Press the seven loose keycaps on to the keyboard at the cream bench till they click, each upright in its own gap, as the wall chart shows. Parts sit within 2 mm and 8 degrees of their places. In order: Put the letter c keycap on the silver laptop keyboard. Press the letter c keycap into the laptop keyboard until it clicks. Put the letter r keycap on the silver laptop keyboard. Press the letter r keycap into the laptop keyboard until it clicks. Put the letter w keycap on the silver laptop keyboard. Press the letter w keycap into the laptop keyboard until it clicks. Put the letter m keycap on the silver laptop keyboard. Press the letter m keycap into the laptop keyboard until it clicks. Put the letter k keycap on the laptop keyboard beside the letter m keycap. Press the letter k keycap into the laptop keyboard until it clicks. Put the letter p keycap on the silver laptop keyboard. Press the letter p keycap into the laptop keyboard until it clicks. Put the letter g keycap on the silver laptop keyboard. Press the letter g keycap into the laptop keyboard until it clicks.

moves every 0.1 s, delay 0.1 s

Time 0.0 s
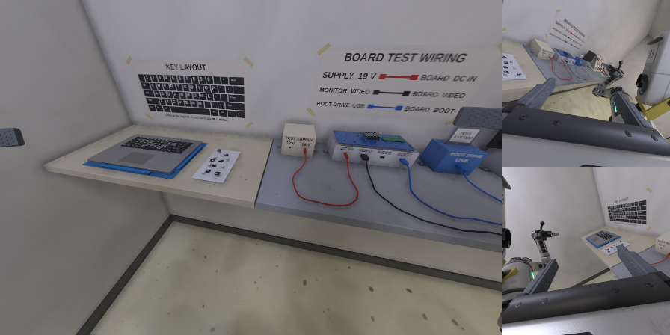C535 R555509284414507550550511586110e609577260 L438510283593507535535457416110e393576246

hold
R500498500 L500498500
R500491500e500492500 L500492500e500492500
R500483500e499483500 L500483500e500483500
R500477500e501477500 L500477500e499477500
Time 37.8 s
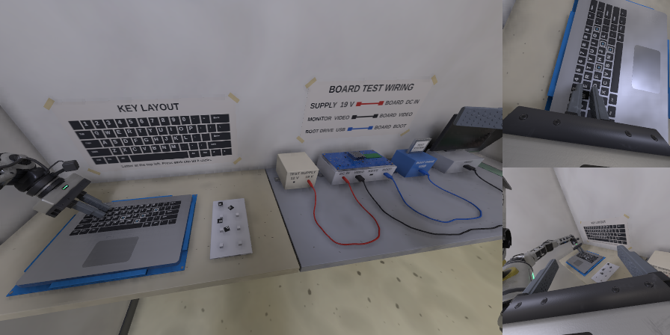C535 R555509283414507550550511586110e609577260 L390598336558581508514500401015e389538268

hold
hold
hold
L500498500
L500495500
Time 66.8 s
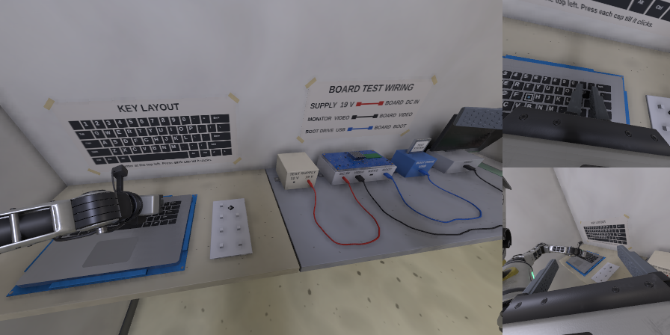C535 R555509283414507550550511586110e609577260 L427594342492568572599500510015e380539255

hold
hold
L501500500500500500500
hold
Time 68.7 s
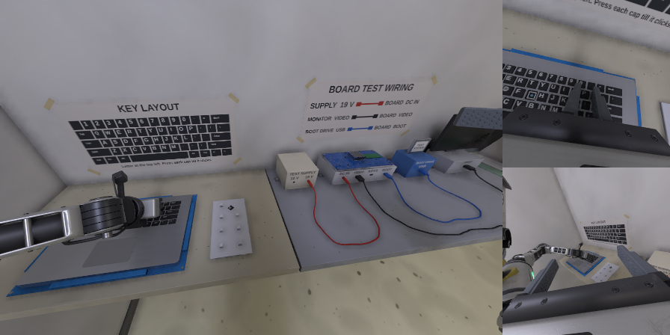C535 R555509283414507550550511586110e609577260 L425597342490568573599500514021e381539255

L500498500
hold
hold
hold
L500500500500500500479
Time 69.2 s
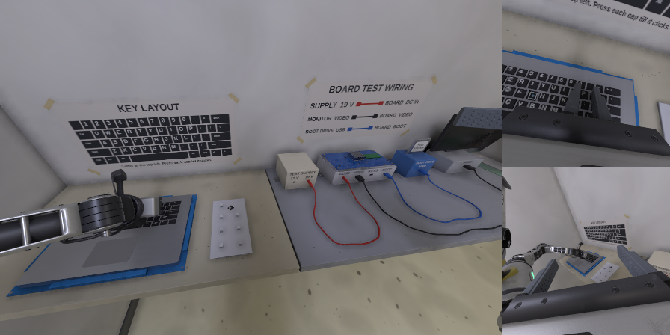C535 R555509283414507550550511586110e609577260 L426596342490568573599500514021e381539255

hold
hold
hold
L500502500
L499506500
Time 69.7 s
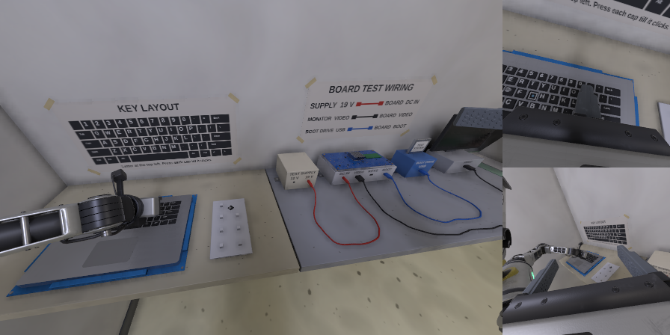C535 R555509283414507550550511586110e609577260 L426597342490568573599500514000e381539255

L500510499
L500511498
L500513497
hold
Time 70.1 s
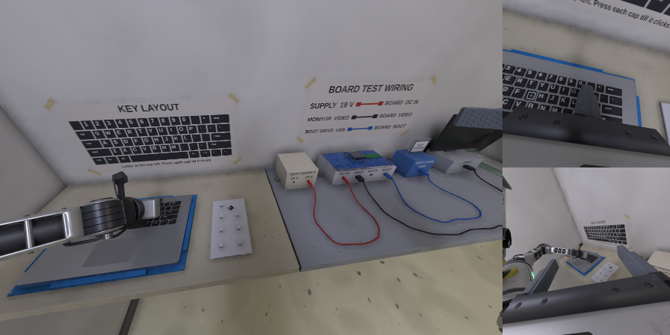C535 R555509283414507550550511586110e608577261 L425598343490567574599500513000e380540255

hold
hold
L499502498
L500493498
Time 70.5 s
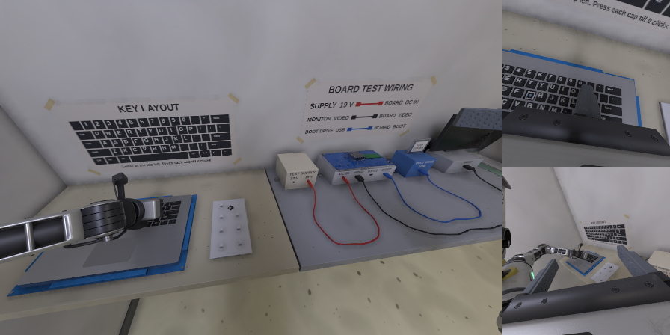C535 R555509283414507550550511586110e608577261 L426598343490566574599500513000e380540255

L505486500498498500500
L513483501500495500530
L527487502501491500500e515499527
L538490503501487500500e526503540
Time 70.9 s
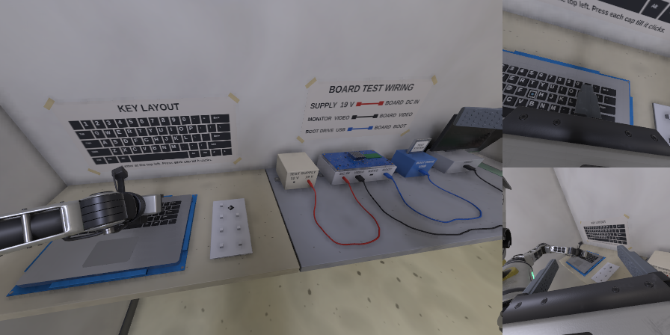C535 R555509283414507550550511586110e609577261 L429593342486568572598500519013e383539260

L546493504501484501500e538507549
L551496504502482501500e551512552
L554498503502482501500e559511549
L554500503501482501500e566501545
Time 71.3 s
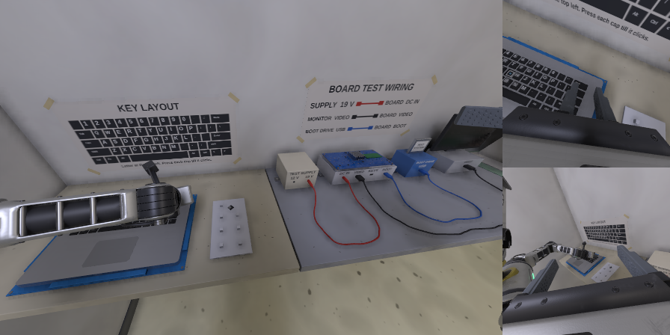C535 R555509283414507550550511586110e609577260 L450590343469566569591500541030e404543281

L554502503501482501500e572490540
L553503503502482501500e576485532
L550505502502484501500e575484522
L544507502501486501500e568487512
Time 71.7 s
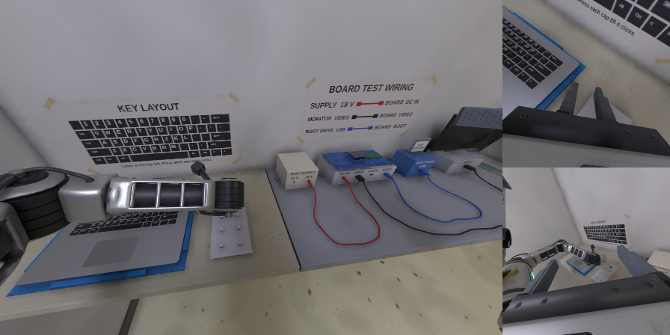C535 R555509283414507550550511586110e609577260 L472591345451564559577500564030e435538294

L533509502501489501500e552498504
L522510501501493500500
L510507500500497500500
L503502500
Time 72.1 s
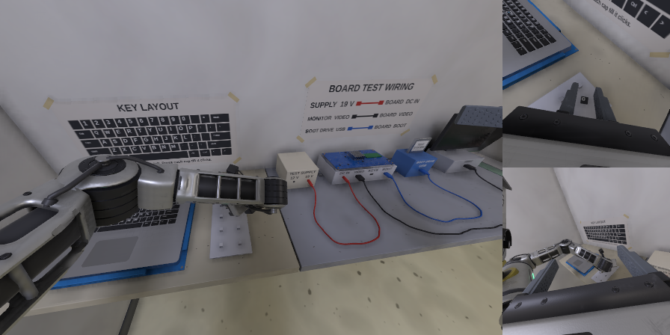C535 R555508283414507550550511586110e609576261 L484595345442563552567500574030e451538295

hold
hold
hold
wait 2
L500509500500499500500
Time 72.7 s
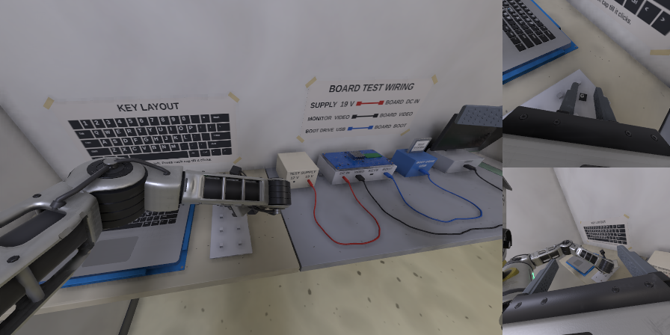C535 R555508283414507550550511586110e609576261 L485595345442563552567500574030e451538295

L499517500
L499515500
L500508500
hold
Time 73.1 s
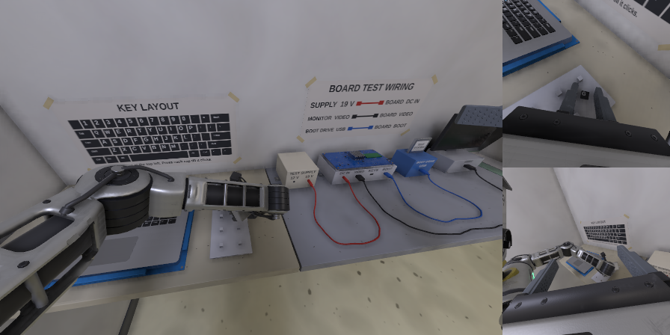C535 R555508283414507550550511586110e609576261 L484600345442563552566500575030e452541295

hold
L500500500500500500483
hold
hold
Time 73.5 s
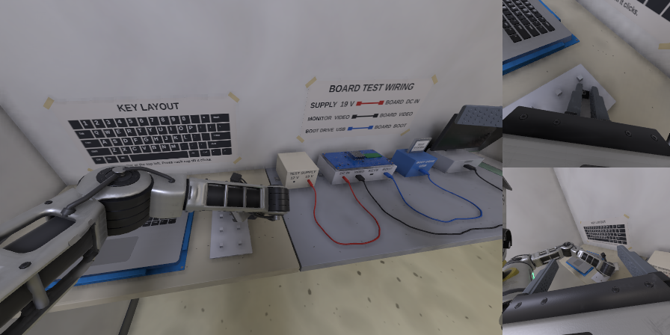C535 R555509283414507550550511586110e609576261 L484600345442563552566500575015e452541295

hold
L500499500500500500497
L500491500
L499484500
L493483499500501500500
L485486498500503500500e480481502
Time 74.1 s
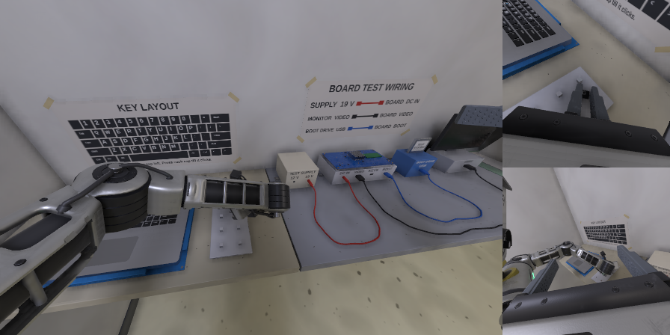C535 R555509283414507550550511586110e609576261 L484596345442563552567500574015e450538295

L473489497500507500500e466475501
L462491495500509500500e454477498
Re500500500 L453494494500511500500e444481493
L449495494500512500500e439481486
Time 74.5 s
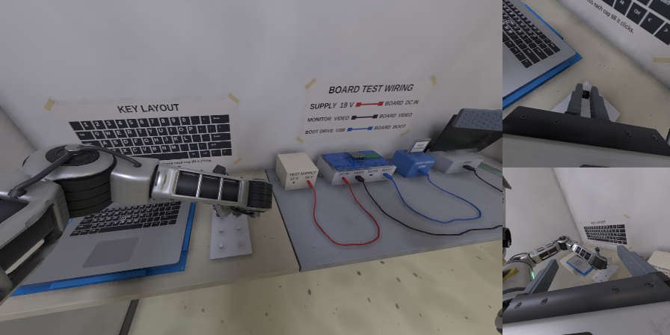C535 R555510283414507550550511586110e608578260 L471592343448563558574500567015e432530294

L448496493499513500500
L448497492499513500500
L448498492500513500500
L447500492500513500500
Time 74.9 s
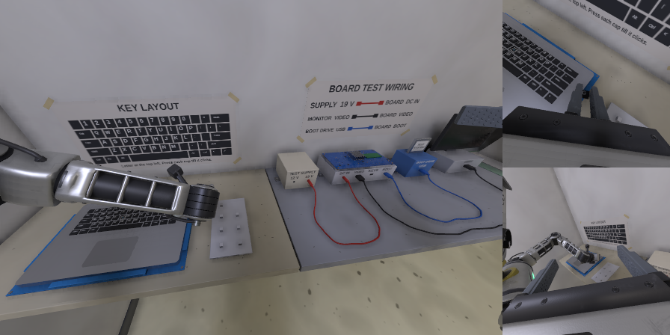C535 R555509283414507550550511586110e609577261 L449590341460563567586500551015e406523283

L447501493500513500500
L447501493500513500500
L448503492499513500500e453509439
L449504492500513500500e460519435
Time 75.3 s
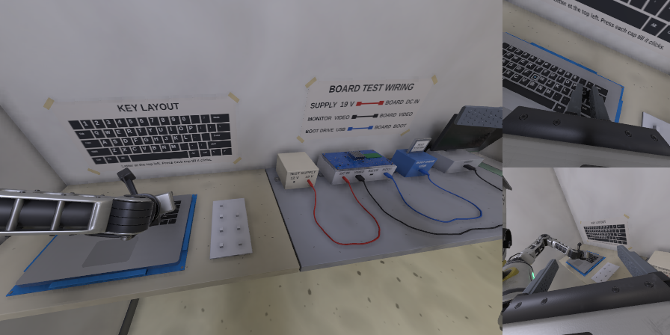C535 R555509283414507550550511586110e609577261 L427590338474563573594500533015e383523261

L452506493500512500500e470518439
L457507494500510500500e480512449
L468509496500508500500e489509466
L479509497500505500500e496506479
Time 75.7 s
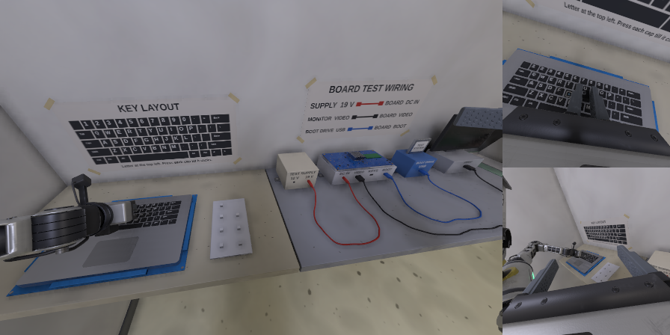C535 R555509283414507550550511586110e609577261 L407593335487563576599500517015e374529240

L490507498500502500500
hold
hold
hold
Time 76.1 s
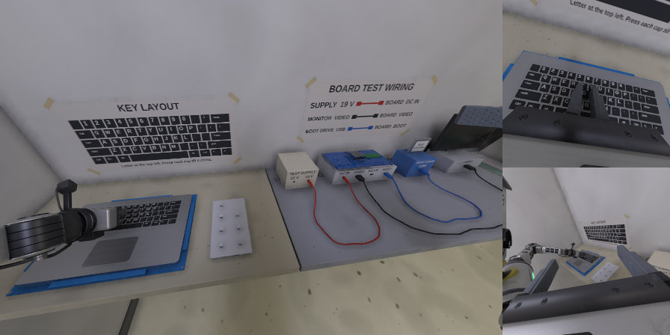C535 R555509283414507550550511586110e609576261 L404595334489563577599500514015e374530237

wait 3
L500504500
L500507500
L500506501
L500503501500500500506
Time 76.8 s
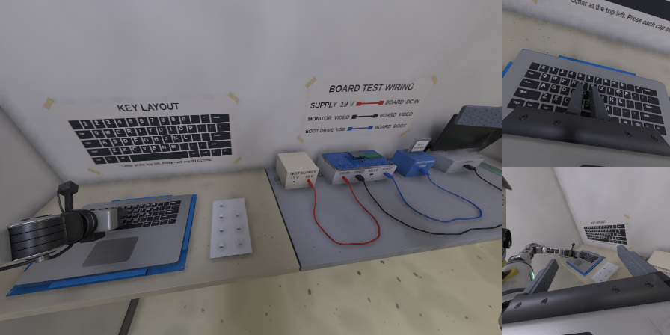C535 R555509283414507550550511586110e609576261 L404597334489563577599500514015e374531238

hold
hold
hold
hold
L501497500
